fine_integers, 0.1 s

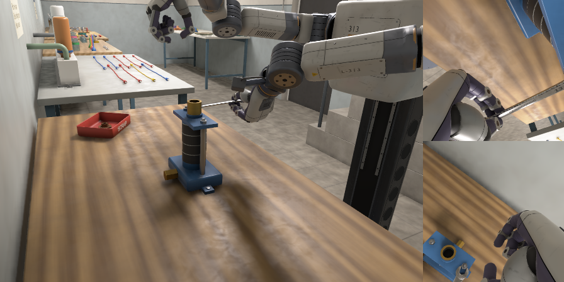R 683 -118 1071, -21 20 -96, 98 4 -20, 14, tips 17 26 106, 17 67 108, 7 44 74, -10 40 66, -22 39 60. L 531 -87 923, -10 -99 -8, 14 -9 99, 0, tips 13 -40 123, 23 -52 125, 6 -53 125, -10 -43 56, -22 -42 51. Base. Camera 1021 541 1136, -51 -77 -38, -84 55 3
68281,-11794,107147,-19985,-20274,-18,1411,1730,2637,10634,1713,6732,10812,659,4364,7371,-985,3995,6576,-2160,3904,5952,53089,-8693,92299,16519,413,-1882,0,1298,-3977,12260,2302,-5154,12523,644,-5341,12477,-1025,-4261,5614,-2222,-4219,5121,0,0,0

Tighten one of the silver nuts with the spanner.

68268,-11803,107139,-19986,-20275,-19,1396,1725,2644,10633,1725,6745,10827,660,4334,7319,-989,3986,6576,-2173,3905,5918,52351,-8884,92300,16516,408,-1889,43,2262,-7196,10542,1816,-3278,11528,452,-3544,11374,-1059,-4206,5600,-2184,-4225,5117,-2,6,1
